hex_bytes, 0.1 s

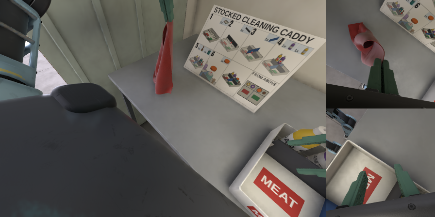R 307 293 78, -40 90 19, 8 -17 98, 49. L 17 149 449, 23 95 19, 87 -11 -48, 2. Base. Head 40 54. Camera 1279, 0 81 58, 100 0 0

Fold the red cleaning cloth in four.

88C89D8637B28588BA87781F8857537E3836797FFF800800800800800
